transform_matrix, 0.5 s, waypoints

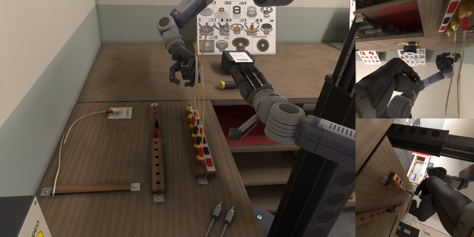R 329 -207 109, 40 75 -52, -89 46 -3, 6, tips 17 32 106, 18 62 108, 7 44 73, -10 40 65, -22 39 60. L 197 -106 196, 34 -82 46, 48 57 66, 0, tips 15 -41 123, 22 -51 126, 4 -50 125, -12 -51 122, -27 -53 109. Base. Camera 466 542 493, -14 -82 -56, -99 15 3
right matrix: -0.220 -0.888 0.405 0.329 -0.477 0.459 0.749 -0.207 -0.851 -0.029 -0.525 0.109; gripper: 0.006; thumb: 0.017 0.032 0.106; index: 0.018 0.062 0.108; middle: 0.007 0.044 0.073; ring: -0.010 0.040 0.065; little: -0.022 0.039 0.060
left matrix: 0.809 0.481 0.337 0.197 0.002 0.572 -0.820 -0.106 -0.588 0.664 0.462 0.196; gripper: 0.000; thumb: 0.015 -0.041 0.123; index: 0.022 -0.051 0.126; middle: 0.004 -0.050 0.125; ring: -0.012 -0.051 0.122; little: -0.027 -0.053 0.109
base: 0.000 0.000 0.000

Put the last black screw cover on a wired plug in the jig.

right matrix: -0.186 -0.952 0.244 0.348 -0.587 0.307 0.749 -0.223 -0.788 -0.004 -0.616 0.116; thumb: 0.018 0.032 0.106; ring: -0.010 0.040 0.066; little: -0.021 0.039 0.060
left matrix: 0.809 0.482 0.337 0.197 0.000 0.573 -0.820 -0.106 -0.588 0.663 0.463 0.196; thumb: 0.015 -0.044 0.123; index: 0.021 -0.048 0.125; middle: 0.005 -0.049 0.124
